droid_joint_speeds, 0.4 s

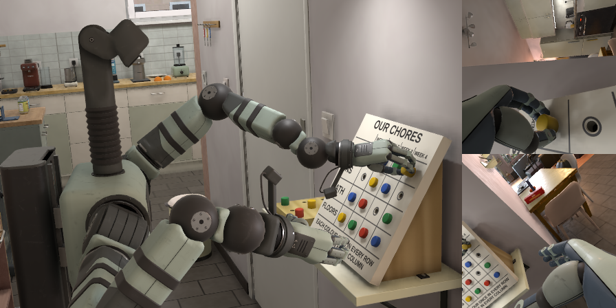R joints 149 106 75 123 66 -21 16, 412 -329 223, 33 93 -18, 82 -38 -43, 81, tips 13 -10 103, 18 89 104, 3 90 105, -11 90 102. L joints 130 5 51 84 16 35 -71, 680 -52 238, 86 9 -50, -40 72 -57, 16, tips 11 -24 104, 20 -53 105, 5 -54 105, -8 -36 47. Torso joints 652. Base. Camera 167 -1297 585, 11 97 -22, 99 -12 -6

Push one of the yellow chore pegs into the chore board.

[0.01, 0.02, 0.03, 0.02, 0.03, -0.01, 0.01, 0.00, 0.000, 0.000, 0.000, 0.000, 0.000, 0.000, 0.000, 0.000, 0.000, 0.000, 0.000, 0.000, 0.15, 0.07, 0.09, 0.25, 0.17, 0.08, 0.12, 0.76, -0.006, 0.039, 0.011, 0.003, -0.019, 0.005, 0.001, -0.021, 0.007, 0.000, 0.000, 0.000, 0.000, 0.000, 0.000, 0.000]
